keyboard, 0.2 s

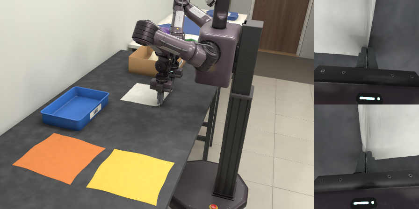R 129 824 1858, -1 100 1, -95 -1 30, 2. L 63 823 1656, -1 100 1, 95 1 -30, 2. Base. Camera 845, 3 45 89, 100 -6 0

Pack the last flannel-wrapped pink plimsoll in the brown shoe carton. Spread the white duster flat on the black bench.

R> d4 f3 s1 x2 L> d4 f4 s2 l1 x2
